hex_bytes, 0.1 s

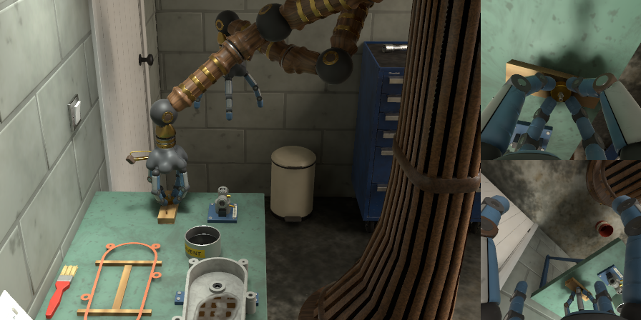R -42 768 1985, 0 100 0, 4 0 -100, 195, tips 0 -110 179, 109 0 179, 0 109 179, -109 0 179. L -223 954 1659, 0 100 -1, -86 1 51, 31, tips 0 25 179, 25 0 180, 0 -25 180, -25 0 180. Camera 995, 0 45 90, 100 0 0

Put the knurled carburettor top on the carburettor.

800800800800800800000800800800800800800800800800800800800800800800800800800EE18007E67EC7D78007ED8008297EA82A8007EC
